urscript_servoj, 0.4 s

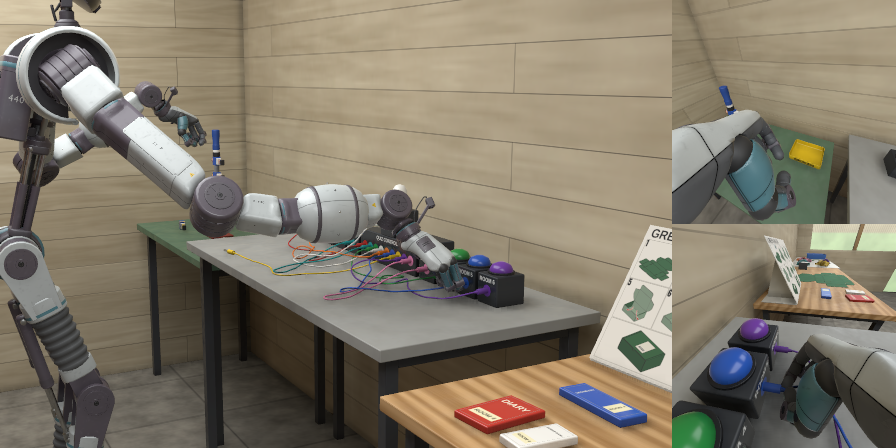R joints 50 34 -15 56 1 -67 107, 841 -662 22, 48 3 -88, -11 -99 -9, 0, tips 19 51 130, 28 64 134, 9 56 78. L joints 11 51 26 117 48 -80 55, 595 554 301, 30 -36 -88, -76 -64 0, 10, tips 24 -37 133, 26 -80 135, 9 -54 93. Torso joints 540. Base. Camera -363 -2345 553, 45 87 -17, 89 -46 -1
servoj([0.8673, 0.5917, -0.2685, 0.9714, 0.0254, -1.1667, 1.8649]) # right
rq_move(255) # right
set_thumb([0.019, 0.051, 0.130]) # right
set_index([0.028, 0.064, 0.134]) # right
set_middle([0.009, 0.056, 0.078]) # right
servoj([0.1893, 0.8836, 0.4475, 2.0434, 0.8327, -1.3893, 0.9529]) # left
rq_move(234) # left
set_thumb([0.024, -0.037, 0.133]) # left
set_index([0.026, -0.080, 0.135]) # left
set_middle([0.009, -0.054, 0.093]) # left
set_torso([0.540])
set_base([0.000, 0.000, 0.0000])

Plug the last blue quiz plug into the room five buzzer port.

servoj([0.8700, 0.5903, -0.2702, 0.9710, 0.0264, -1.1675, 1.8613]) # right
rq_move(233) # right
set_thumb([0.023, 0.036, 0.133]) # right
set_index([0.026, 0.081, 0.135]) # right
set_middle([0.009, 0.054, 0.092]) # right
servoj([0.1900, 0.8840, 0.4470, 2.0441, 0.8323, -1.3899, 0.9538]) # left
set_thumb([0.024, -0.036, 0.133]) # left
set_middle([0.008, -0.055, 0.092]) # left
set_base([0.000, 0.000, -0.0004])
